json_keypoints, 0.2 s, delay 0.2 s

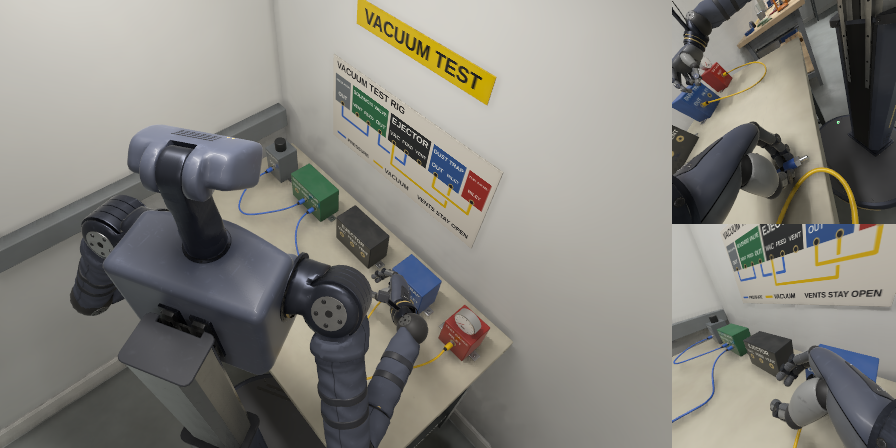R 349 -232 132, 21 71 -67, 98 -16 13, 27, tips 15 26 124, 24 68 125, 6 67 125, -10 40 66, -22 39 60. L 227 121 14, -10 2 -100, 16 99 0, 8, tips 15 -36 123, 23 -60 126, 6 -58 124, -10 -41 58, -21 -40 53. Base. Camera -296 -352 1246, 57 21 -79, 35 -94 1
{"right": {"points": [323.9, -317.5, 211.9, 326.2, -228.1, 128.6, 371.7, -235.8, 134.6], "thumb": [15.1, 26.1, 124.0], "index": [23.7, 67.9, 124.9], "middle": [6.3, 67.3, 124.9], "ring": [-9.8, 40.0, 65.9], "little": [-21.6, 38.9, 60.0]}, "left": {"points": [238.2, 119.0, 133.8, 228.8, 135.0, 14.4, 224.4, 107.6, 14.3], "thumb": [14.9, -36.1, 123.4], "index": [23.5, -59.6, 125.5], "middle": [6.2, -58.1, 124.0], "ring": [-9.7, -40.7, 57.7], "little": [-21.3, -40.3, 52.6]}, "base": [0.0, 0.0, 0.000]}

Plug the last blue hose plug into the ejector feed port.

{"right": {"points": [324.1, -317.4, 211.9, 326.2, -228.0, 128.6, 371.9, -235.7, 134.6], "thumb": [15.0, 26.0, 124.0], "index": [23.7, 68.0, 124.9], "middle": [6.3, 67.2, 125.0], "ring": [-9.8, 39.9, 65.9], "little": [-21.4, 38.9, 60.1]}, "left": {"points": [239.1, 118.2, 145.2, 229.0, 130.3, 25.8, 225.9, 110.6, 25.7], "thumb": [17.9, -57.4, 114.6], "index": [22.0, -47.3, 120.4], "middle": [5.5, -49.1, 119.5], "ring": [-10.1, -42.1, 56.3], "little": [-21.5, -41.7, 51.2]}}
